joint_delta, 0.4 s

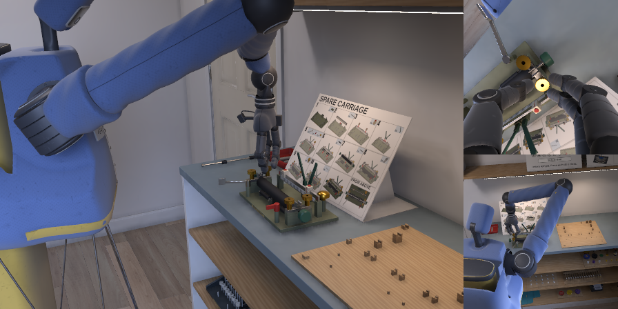R joints 119 22 -110 118 -70 19 125, 633 -9 97, 0 1 -100, 51 86 1, 24, tips 0 -24 177, 15 23 178, -15 23 178. Torso joints 587. Base. Camera 323 -1454 597, 13 94 -30, 99 -15 -5

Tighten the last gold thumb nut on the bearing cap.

R524492469499532510050500t500500500i500500499m500500500 B500500500
